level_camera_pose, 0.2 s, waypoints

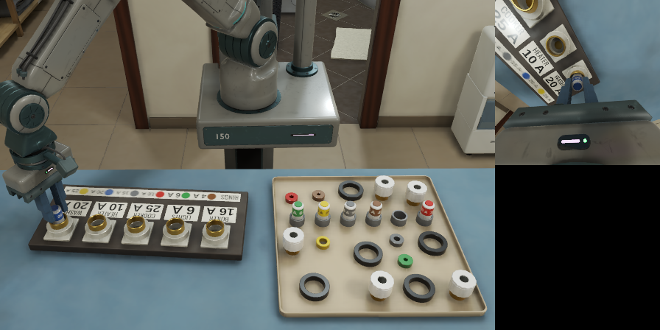R -361 634 641, -1 100 0, -49 -1 -87, 21. Base. Camera 710, -1 64 77, 100 1 0
R410659410499600500451499413021 B500500500

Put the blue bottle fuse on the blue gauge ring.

R410659411499600500451499413032
